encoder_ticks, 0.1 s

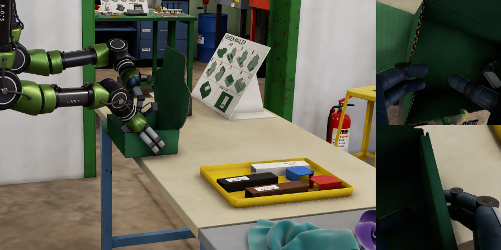R joints -21 -13 99 15 -44 93, 504 -110 816, 62 -28 -73, -15 -96 23, 3, tips 0 -19 126, 12 1 131, -12 0 130. L joints 4 -2 98 60 -87 97, 482 106 872, 9 -35 -93, 15 -92 36, 28, tips 0 22 129, 12 -22 130, -12 -24 132. Torso joints 688. Base. Camera -14 -1801 1384, 32 91 -26, 95 -33 3
1812,1903,3176,2217,1553,3110,3,0,-19,126,12,1,131,-12,0,130,2096,2029,3166,2734,1056,3150,28,0,22,129,12,-22,130,-12,-24,132,688,0,0,2048

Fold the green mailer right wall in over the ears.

1809,1904,3171,2212,1557,3114,0,0,-7,121,12,-11,123,-12,-10,123,2109,2030,3167,2737,1044,3145,28,0,22,129,12,-22,131,-12,-23,132,688,0,0,2048
